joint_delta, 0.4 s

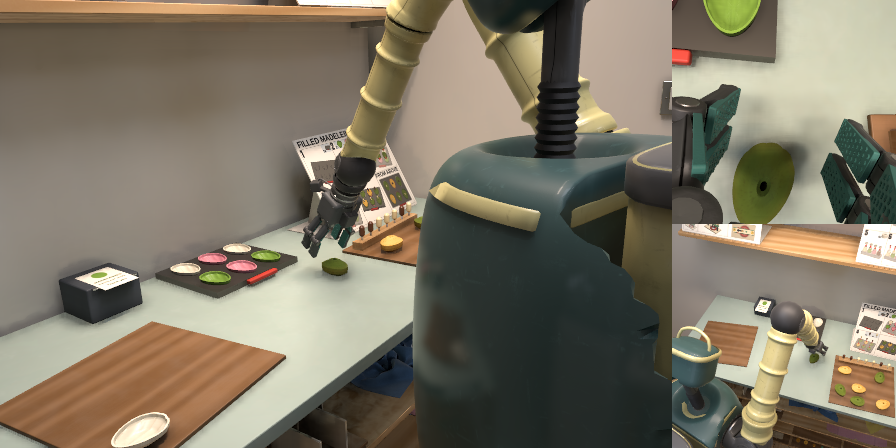R joints 151 -2 2 120 28 1 -26, 750 -194 69, 52 0 -85, 1 -100 1, 76. Torso joints 529. Base. Camera -312 592 514, 76 -58 -29, -62 -78 -5

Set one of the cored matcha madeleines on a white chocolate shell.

R495463469402321176697490 B500500500
